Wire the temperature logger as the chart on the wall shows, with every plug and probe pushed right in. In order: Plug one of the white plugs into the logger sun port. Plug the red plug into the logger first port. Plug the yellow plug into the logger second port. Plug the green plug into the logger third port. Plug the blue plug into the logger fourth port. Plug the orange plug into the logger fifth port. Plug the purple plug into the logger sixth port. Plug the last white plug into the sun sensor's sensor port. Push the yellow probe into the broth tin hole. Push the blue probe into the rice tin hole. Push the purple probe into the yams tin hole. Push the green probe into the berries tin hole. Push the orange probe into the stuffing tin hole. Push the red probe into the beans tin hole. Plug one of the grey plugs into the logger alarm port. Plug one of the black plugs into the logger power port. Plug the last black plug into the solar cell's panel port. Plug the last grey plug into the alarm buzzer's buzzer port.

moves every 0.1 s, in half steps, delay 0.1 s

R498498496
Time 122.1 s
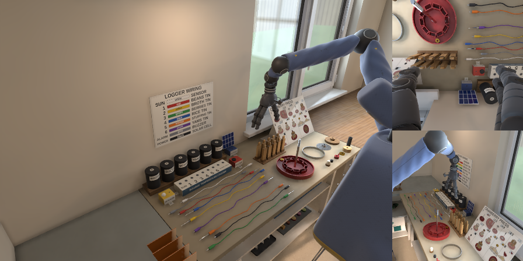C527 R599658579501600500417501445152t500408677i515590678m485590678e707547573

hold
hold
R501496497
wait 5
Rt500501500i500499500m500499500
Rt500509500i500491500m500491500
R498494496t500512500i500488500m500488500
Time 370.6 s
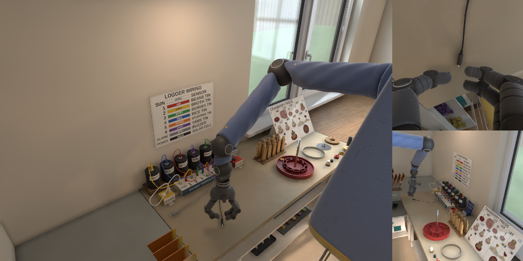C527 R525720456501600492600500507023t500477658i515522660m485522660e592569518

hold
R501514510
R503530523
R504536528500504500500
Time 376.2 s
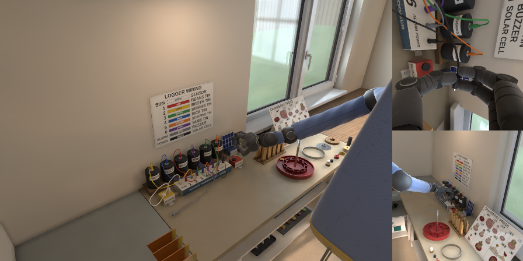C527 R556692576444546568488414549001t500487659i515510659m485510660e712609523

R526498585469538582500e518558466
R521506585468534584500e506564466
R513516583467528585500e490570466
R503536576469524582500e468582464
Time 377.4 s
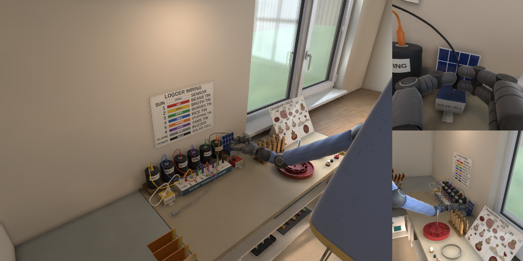C527 R556710609438509578577486563001t500486659i515510659m485510660e696643506

Ri500491495
Rm500487493
hold
hold
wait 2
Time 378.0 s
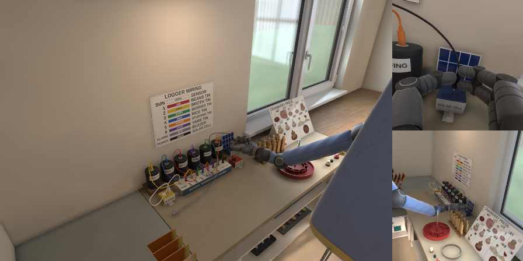C527 R556710609438509578577486563001t500486659i515510659m485510661e696643506

R497498498506498501500
R495502501509498501500
R495508501507500497500t500515491i500490495
R493510500503500495500t500514491i500491495
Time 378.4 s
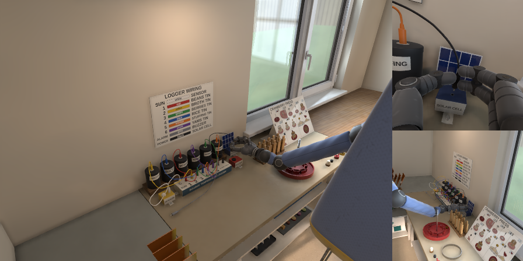C527 R555711609437506577576483563001t500486659i515510659m485510661e694645506

R495514501
R495514504
R496512502
R497508501
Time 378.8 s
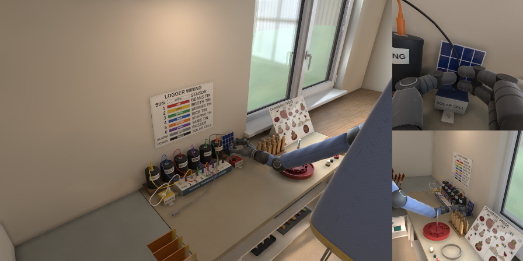C527 R554715610437507577576482563001t500486659i515510659m485510661e691646505

R497504498
R499502497
R502504497t500515490i500490494m500486492
R501506494t500516490i500489494
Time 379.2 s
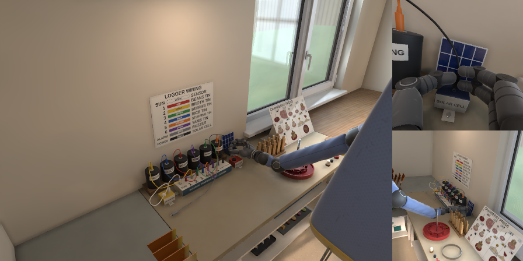C527 R554716610437507577576482563001t500486659i515510660m485510661e690647504

R502508492t500518488i500488493m500484491e493502500
R502510492t500519487i500486492m500483490
R503512495
R506512494
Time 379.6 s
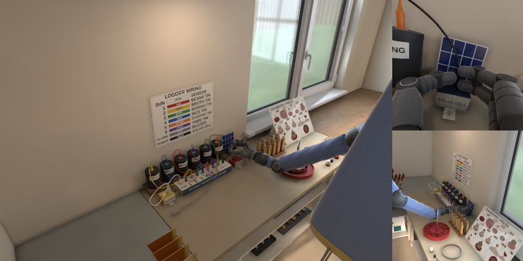C527 R554717610437506577576482563001t500487660i515510660m485511661e689647505

R507512492
R504512493
R502514492
R500510493
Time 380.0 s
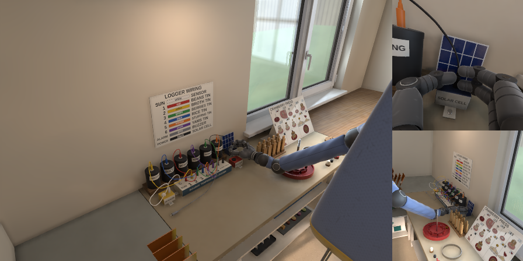C527 R554718610437506577576482563001t500487660i515510660m485511662e688648504

hold
R501508494
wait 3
R500502496500500500500t500517488i500488493m500484490
R498496496t500507493i500497496m500495494
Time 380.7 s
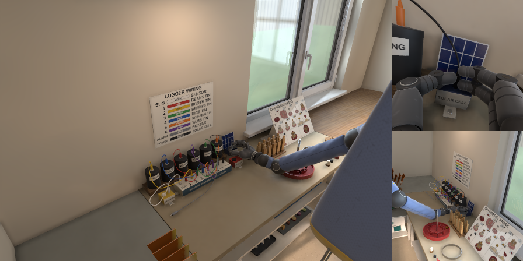C527 R554718610437506577576482563001t500487660i515510660m485511662e688648504

R499496495t500495498i500508500m500507498
R499494495t500490501i500512501m500511499
R502484492t500489502i500512502m500511500
R504470493t500493501i500507501m500507501
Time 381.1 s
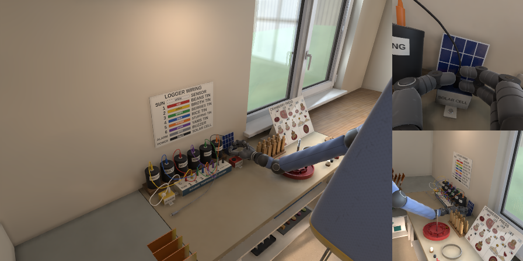C527 R554718610437506577576482563015t500481659i515518660m485518660e689648504

R506456490t500498499i500502500m500502500e523480512
R508442486e533472515
R514422480e550464518
R522408471e565458516
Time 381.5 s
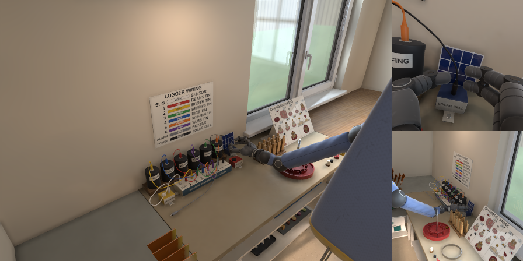C527 R556708607437506578576482563023t500476659i515522660m485522660e698642507

R534412455e575458508
R545424441e580462499
R553448427495498497500e586460493
R558470418490498489500e590454491
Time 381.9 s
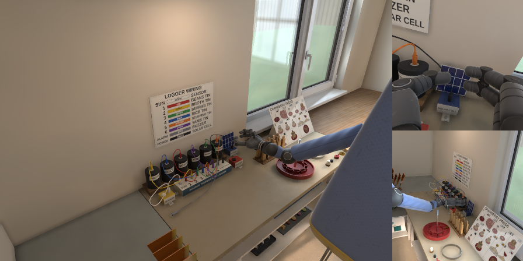C527 R564691597437508578576482563023t500476659i515522660m485522660e716632508

R563482414497496475500e587446494
R563488414506492459500e582440496
R562488416517486445500e576432497
R557488413526480434500e569432497
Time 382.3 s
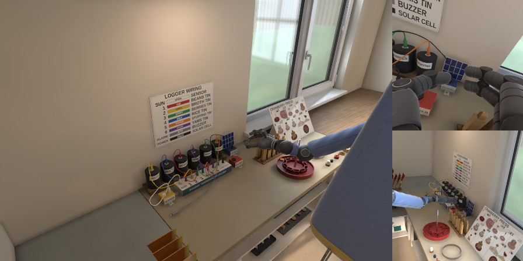C527 R578688579438522575567466565023t500476659i515522660m485522660e734619506

R536488405528476430500e548442501
R505486403528474430500e524458507
R466488409527470432500e490474520
R434488420526468434500e459486534
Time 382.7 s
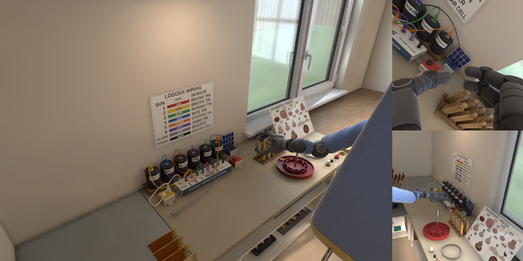C527 R584685559441538571527427562023t500476659i515522660m485522660e739611508

R414488430526464434500e439490543
R408488435523462435500e427488547
R416488442522462441500e423484547
R422488444519464446500e419482545
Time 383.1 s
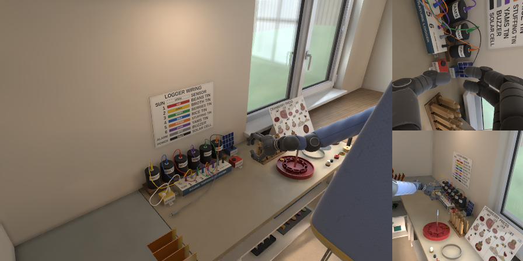C527 R567684545444553564474415546023t500476659i515522660m485522660e723609518

R428494445516464449500e417488541
R432496450514464453500e414496535
R435500454512464456500e405502529
R432500454512462456500e390504527
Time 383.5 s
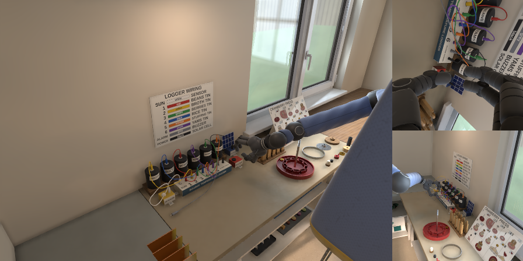C527 R552683534448563558435427522023t500476659i515522660m485522660e704608525

R428504450512460453500e371506528
R424506445513454452500e355498525
R416508442514448450500e340486521
R411508439513444447500e332478516
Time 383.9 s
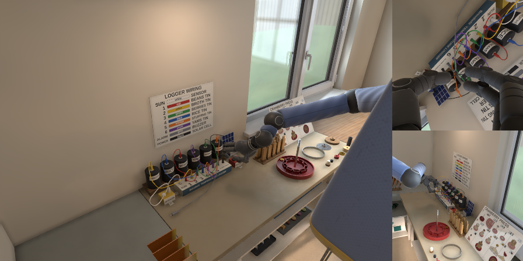C527 R536685523453573550413452488023t500476659i515522660m485522660e675608531

R408508435512442449500e332466508
R409508434511440451500e341464500
R411508435509438454500e351460492
R410508436507436457500
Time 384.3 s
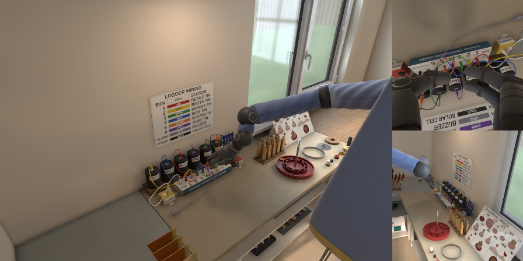C527 R517687510461584538417487445023t500476659i515522660m485522660e641600531

R412506438508434460500
R412506438507432462500
R412508437504430465500
R410510436500430469500e383450462
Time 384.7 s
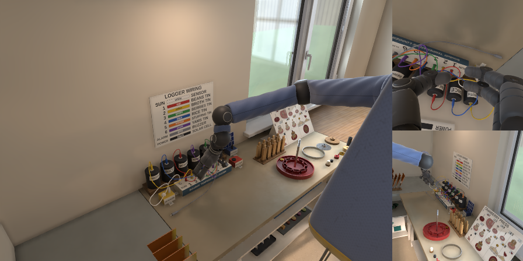C527 R498690497471592526455511412023t500476659i515522660m485522660e614593524

R414520437499428471500e383438458
R417530443498426476500e391462448
R424548447497426477500e405496441
R433562453495426481500e414512437
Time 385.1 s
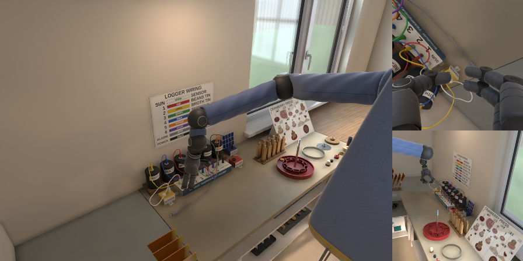C527 R480696484481597512510515402023t500476659i515522660m485522660e589585513

R441574458493426484500e421518434
R451574466491430488500e431532433
R460566474490442489500e438536432
R471554478491460492500
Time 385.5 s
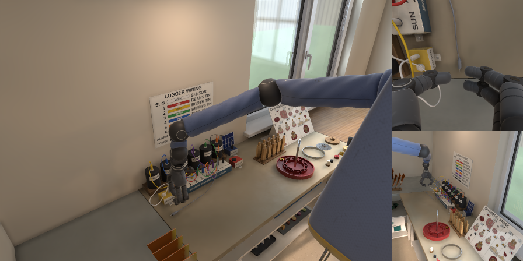C527 R468712476491600499560504420023t500476659i515522660m485522660e573590498

R480536483
R488522488
hold
R499500497
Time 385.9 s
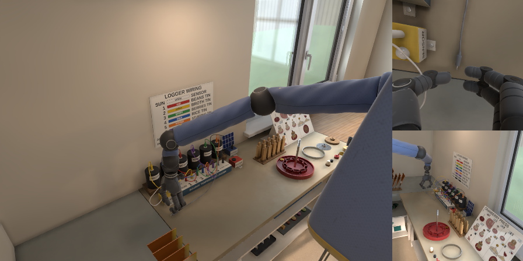C527 R464720473495600494570500428023t500476659i515522660m485522660e568593492

hold
hold
hold
hold
R503496499
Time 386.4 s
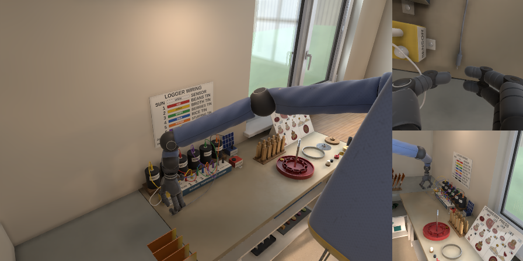C527 R464720473494600495570500428023t500476659i515522660m485522660e568593493

R504496500
hold
hold
hold
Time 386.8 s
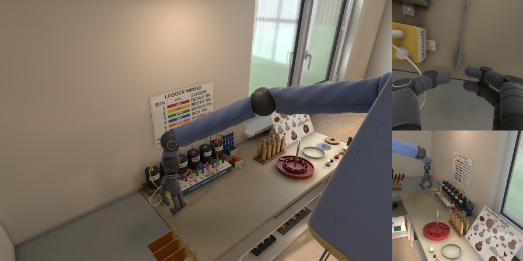C527 R464720473494600495570500428023t500476659i515522660m485522660e569593493

R509514505
R518530513
R521536515
R520534514500502500500
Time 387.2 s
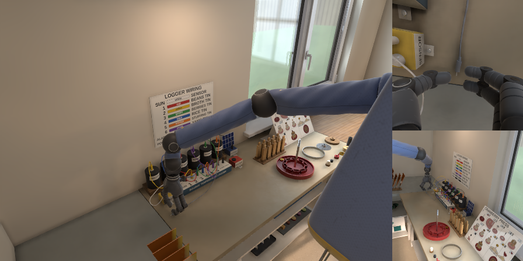C527 R467725475494600495570500428023t500476659i515522660m485522660e571596494

R515534509
R510532506
R503526502
R501518498t500505500i500496500m500496500
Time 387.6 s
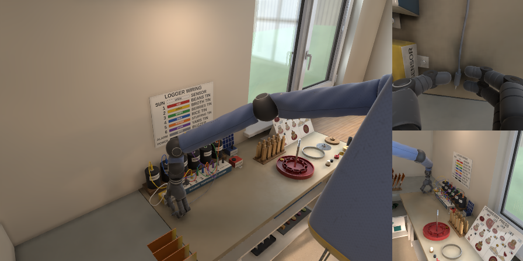C527 R469733477494600495569500428023t500476659i515522660m485522660e572600493

Rt500506500i500495500m500495500
Rm500495500
Rt500504500i500496501m500495500
Ri500496501m500495500
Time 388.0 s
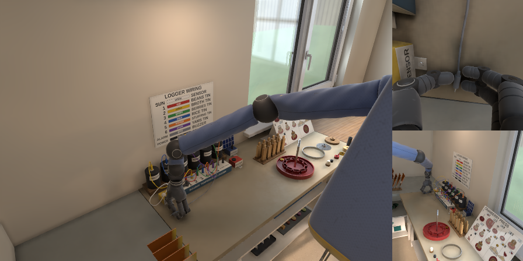C527 R469733477495600495569500428012t500482659i515517659m485517660e572601492

Rt500503500m500495500
Rt500503500i500496501m500495500
Rt500500501m500495500
Rt500498500i500500501m500501500
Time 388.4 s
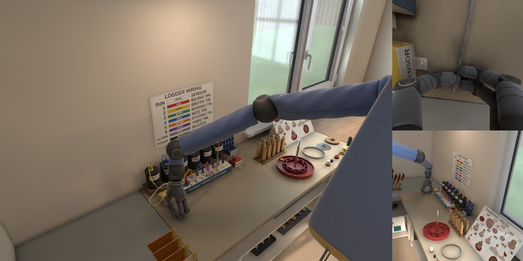C527 R469733477495600495569500428005t500485659i515513659m485512661e572601493

Rt500501499i500499500m500498499
Rt500504498i500499500m500497498
Rt500506498i500497500m500495498
Rt500510495i500493497m500491495
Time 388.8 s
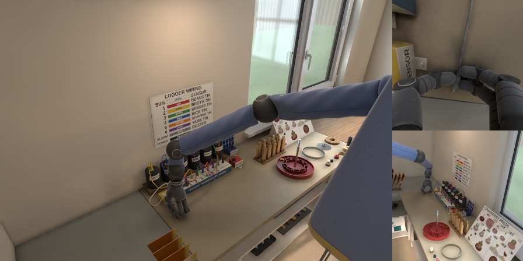C527 R469733477495600495569500428004t500485658i515513659m485512660e572601493

R501498498t500515490i500488494m500487492
Rt500517489i500487493m500485491
R499496497
R499486497t500514492i500490495m500488494
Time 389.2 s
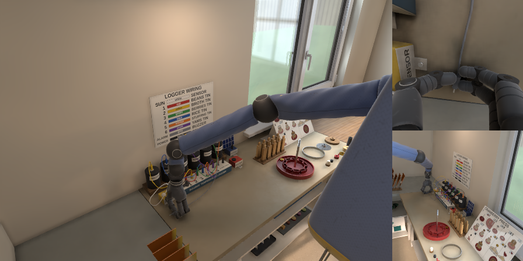C527 R469733477494600495569500428001t500487658i515511658m485511659e572601493

R503474499t500512493i500492497m500489495
R514460504
R530452509500502500500i500491496
R553450520506518506500t500513492i500490495m500488494
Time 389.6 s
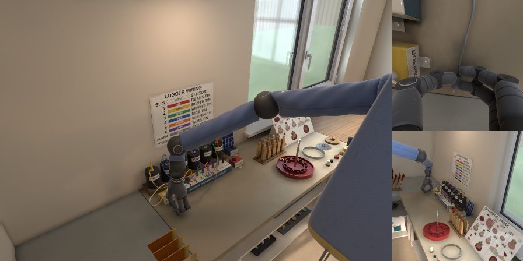C527 R472726478494600495568501427002t500487658i515511659m485511660e576597499

R573456530512536512500t500515490i500489494m500486492
R584464532512556514500t500517489i500487493m500485491
R586468531508572519500t500518488m500484491e609514568
R586472531505584522500
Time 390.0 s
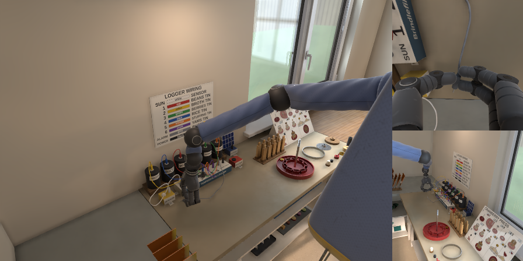C527 R489718486483598508535514407001t500487658i515511659m485511660e598596516

R585472530502588527500i500487493
R585472530499588529500
R585472533497588533500
R584474534493588538500e624540526
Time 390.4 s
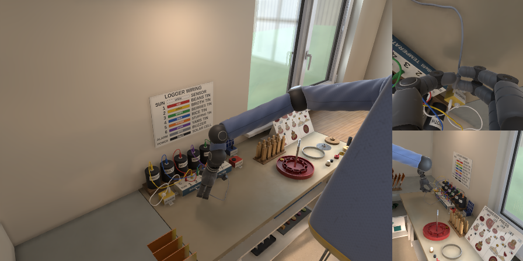C527 R507711493471593523467513406001t500487658i515511659m485511660e624604525

R583476536491586541500
R581478544489584545500
R578482549487582548500
R575486554485578552500e657544494
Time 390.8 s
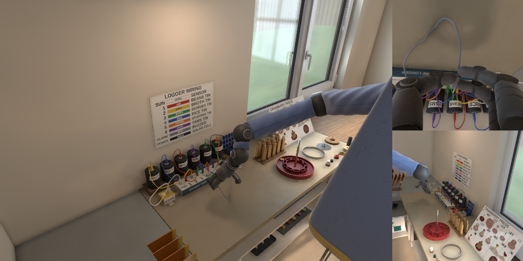C527 R524706503461584537418486444001t500487658i515511659m485511660e654614527

R570490558484574553500e658530490
R561492558482566552500e647514488
R553494555483558551500e628502488
R548494552484552549500e610492492
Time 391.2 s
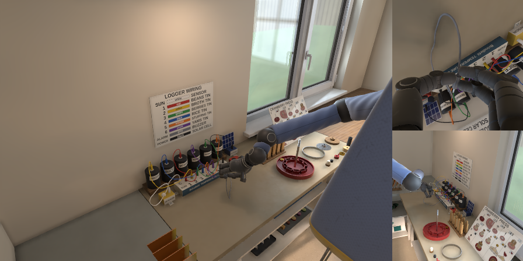C527 R537704516453574548414450493001t500487658i515511659m485511660e683619525

R547494549484546549500e594488491
R544492547485544549500e582490488
R548492552481544554500e577500481
R553488560476548563500e580510471
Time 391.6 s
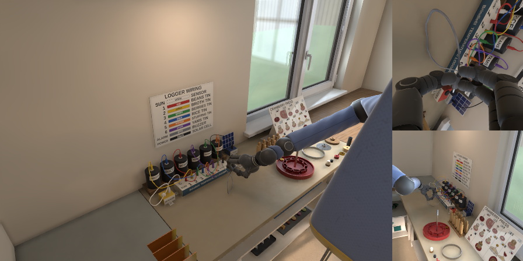C527 R547703527447563556441425529001t500487658i515511659m485511660e701619522

R554486570475550569500e580520464
R551492578472550574500e567530459
R547498582470548577500e559536456
R546504583469544579500e550538455
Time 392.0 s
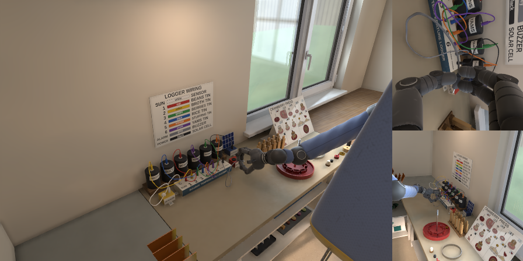C527 R558701544440548564500420560001t500487658i515511659m485511660e716623514

R546508583468538581500e539538458
R544510585467534583500e531536460
R536512584468530581500e514542464
R521518585470524577500e494550468
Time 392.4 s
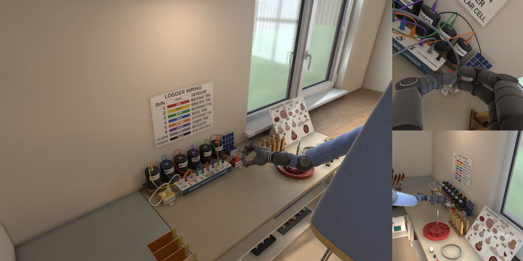C527 R566702563435528571557456569001t500487658i515511659m485511660e722630506

R501524580476518572500e471558471
R481528566484512561500e448564474
R472526546490508543500e442558479
R474520531497504521500
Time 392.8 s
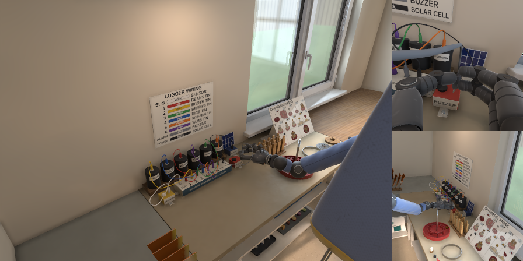C527 R563707578434510574574496567001t500487658i515511659m485511660e714642501

R481510519
Rt500517489
Rt500514491i500490495m500487493
R499498497t500513492m500488494
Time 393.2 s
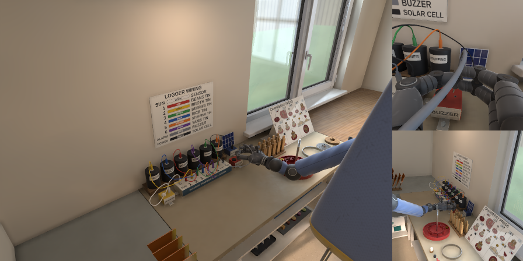C527 R561709580434508575575498567001t500487659i515511659m485510660e711644500

hold
hold
hold
R498498496
hold
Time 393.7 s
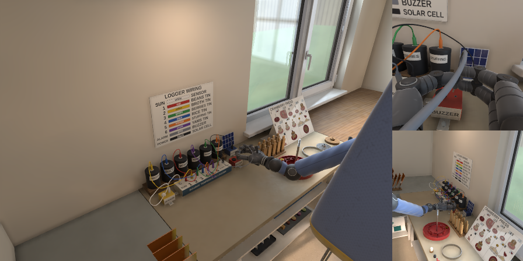C527 R561709580434509575575498566001t500487659i515511659m485510660e710645500

hold
hold
R497498501508494495500
R496500502517488491500
R498506503523480486500
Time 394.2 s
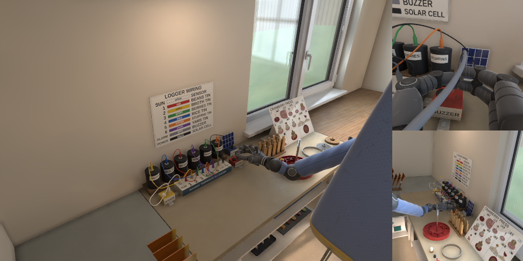C527 R560709581432507573573493568001t500487659i515511659m485510660e710644501

R496510502523476481500e500472523
R496512502515482486500t500514491m500487493
R495514501t500516490i500488494m500486492
R496512500t500515490i500489494
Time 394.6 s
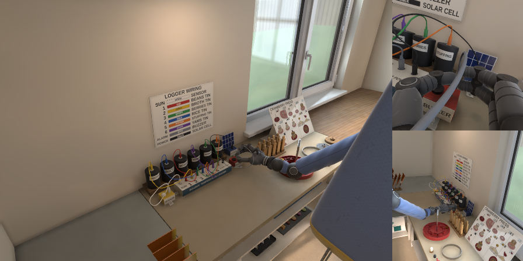C527 R560712582423505564562477575001t500487659i515511659m485510660e709641504

R496508500t500513492i500490495m500488494
R498508499
R500508496
R502506497
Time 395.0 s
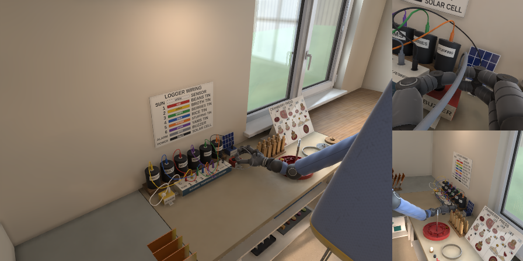C527 R559715582423505564561477576001t500486659i515511659m485510661e708642503

R503508495t500514491m500487493
R503512495t500516490i500488494m500485492
R503514495t500518488i500487493m500484491
R505512496t500519487i500486492m500483490
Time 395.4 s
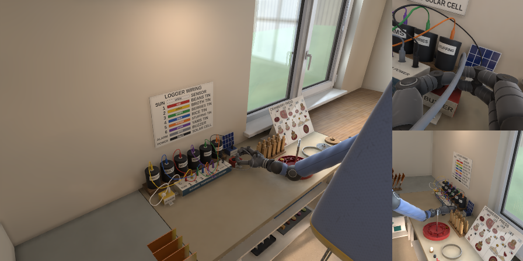C527 R559717582423505564561477576001t500487659i515511660m485511661e707644503

R506514494
R506514494
hold
R501512494
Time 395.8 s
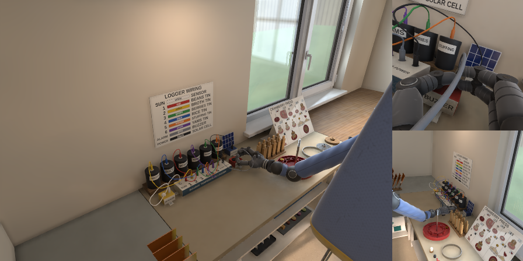C527 R560718581423505564561477576001t500487660i515511659m485510661e707644502

hold
R501508494
R500508496
hold
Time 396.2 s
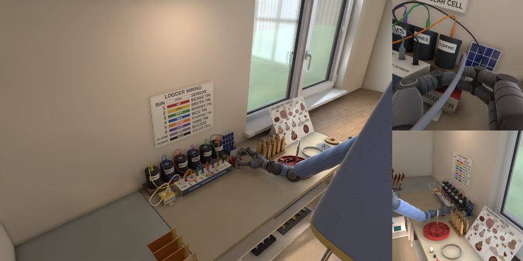C527 R559718582423505564562477576001t500487659i515511660m485511661e706644502

hold
hold
R501502498t500517488i500487493m500485491
R501498498t500507494i500496497m500495495
R501496498t500495498i500507500m500507498
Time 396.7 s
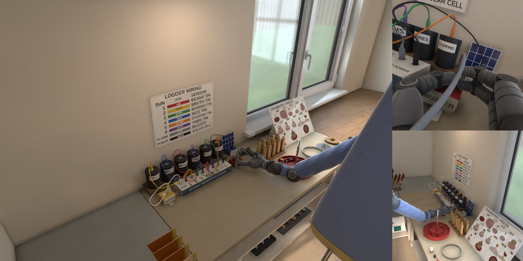C527 R559718582423505564561477576001t500487659i515511660m485510661e707644502

R503496495502500501500t500490501i500511501m500511499e498496503
R509494489t500489501i500512501m500512500
R518494483t500493501i500507501m500507501
R527494470t500498499i500502500
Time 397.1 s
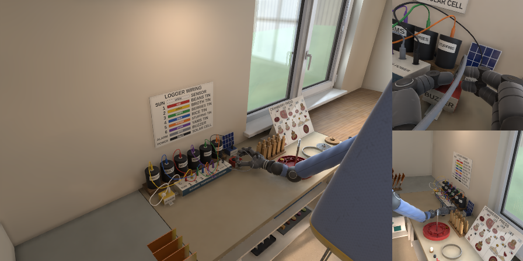C527 R561718581423505564561477576021t500477660i515521660m485521660e709643502

R535494461
R539494451e539492489
R541494448e539490489
R539496447e539494486
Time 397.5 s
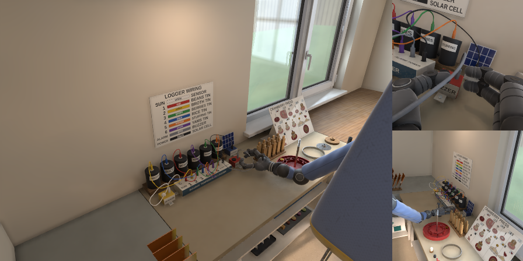C527 R569717572423505564561477576023t500476658i515522660m485522660e718641500

R539496447e537496485
R533496452
R526496460
R514498476
